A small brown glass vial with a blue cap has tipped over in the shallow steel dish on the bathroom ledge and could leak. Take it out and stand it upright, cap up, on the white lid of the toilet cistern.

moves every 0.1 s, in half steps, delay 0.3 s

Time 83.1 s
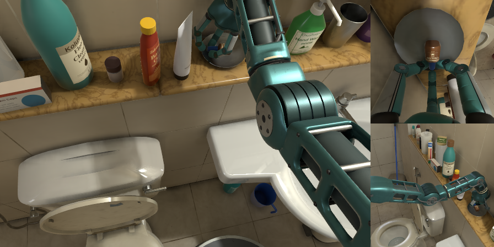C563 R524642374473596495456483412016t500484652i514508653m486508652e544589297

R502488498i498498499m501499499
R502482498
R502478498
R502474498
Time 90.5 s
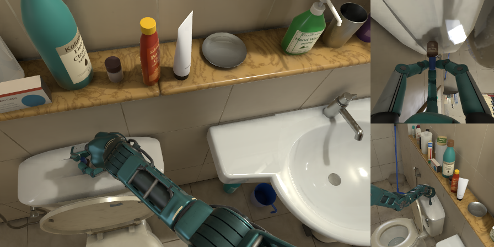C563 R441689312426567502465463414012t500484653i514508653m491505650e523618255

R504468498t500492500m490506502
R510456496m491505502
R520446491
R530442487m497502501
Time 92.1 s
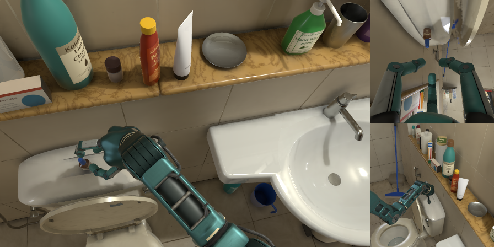C563 R453670307426567502465463414034t500474652i522512653m478512652e537627245

hold
hold
hold
hold
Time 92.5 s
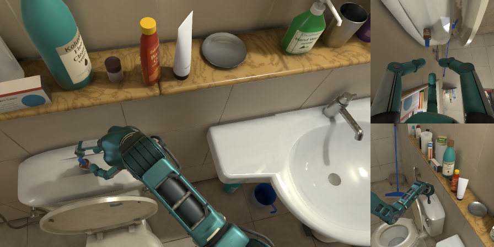C563 R453670307426567502465463414034t500474652i522512653m478512652e537627245

hold
hold
hold
hold
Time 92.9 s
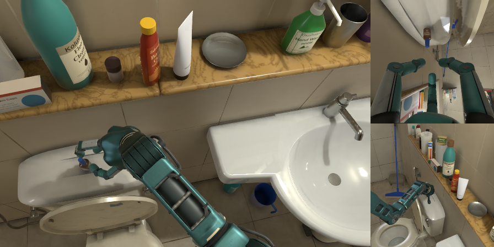C563 R453670307426567502465463414034t500474652i522512653m478512652e537627245

done
